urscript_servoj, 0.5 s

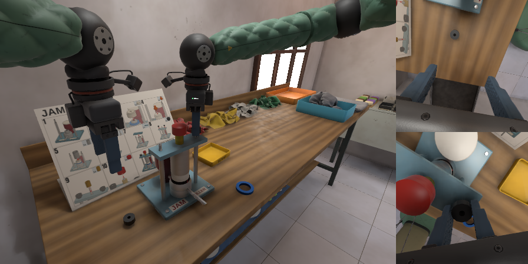R joints 77 32 -96 103 -105 80 -153, 727 -41 209, 0 0 -100, 72 -70 0, 28. L joints 72 51 -89 112 74 -82 -28, 697 219 232, 0 0 -100, -100 0 0, 75. Torso joints 888. Base. Camera 330 309 443, 68 -61 -42, -66 -75 2
servoj([1.3363, 0.5598, -1.6794, 1.7917, -1.8281, 1.3881, -2.6757]) # right
rq_move(190) # right
servoj([1.2528, 0.8859, -1.5477, 1.9548, 1.2938, -1.4379, -0.4858]) # left
rq_move(82) # left
set_torso([0.888])
set_base([0.000, 0.000, 0.0000])

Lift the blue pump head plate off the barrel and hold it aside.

servoj([1.3552, 0.5860, -1.6645, 1.8244, -1.8099, 1.4126, -2.6228]) # right
rq_move(255) # right
servoj([1.2584, 0.7909, -1.5588, 1.9104, 1.2866, -1.4457, -0.4347]) # left
